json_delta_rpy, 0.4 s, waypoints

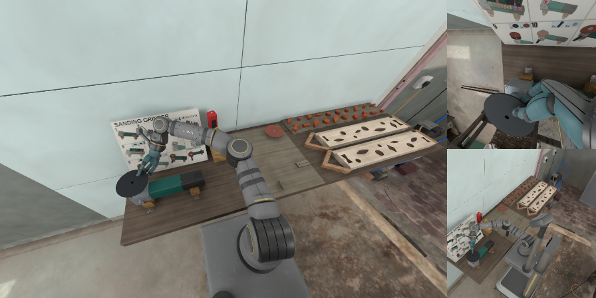R 399 375 161, -72 69 -12, 11 -6 -99, 0, tips 12 35 104, 16 45 105, 2 46 105. Base. Camera 15 139 674, 63 -17 -76, -27 -96 0

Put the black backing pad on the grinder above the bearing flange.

{"arm": {"position": {"x": -0.2, "y": -0.2, "z": -13.4}, "rotation": {"roll": 0.1, "pitch": 0.2, "yaw": -0.2}, "thumb": {"thumb_x": 2.7, "thumb_y": 26.2, "thumb_z": -13.1}, "index": {"index_x": 0.0, "index_y": -19.0, "index_z": -10.0}, "middle": {"middle_x": 2.0, "middle_y": -8.0, "middle_z": -3.0}}, "base": {"forward": -0.1, "left": 0.1, "turn_left": 0.0}}
